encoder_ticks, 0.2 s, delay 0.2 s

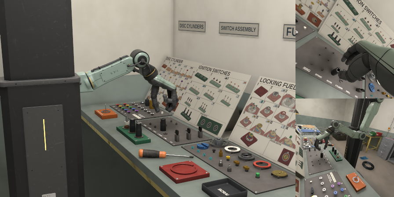R joints 92 6 105 4 -75 -7, 101 -533 929, 0 1 -100, 10 -100 -1, 34, tips 20 30 148, 31 83 150, 8 83 150, -13 48 80. Torso joints 757. Base. Camera -1456 63 1347, 92 -31 -22, -32 -95 -1
3089,2120,3243,2099,1193,1972,34,20,30,148,31,83,150,8,83,150,-13,48,80,757,0,0,2048

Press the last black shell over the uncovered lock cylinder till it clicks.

3090,2110,3217,2100,1234,1969,34,19,30,148,31,83,150,8,83,150,-13,48,80,757,0,0,2048
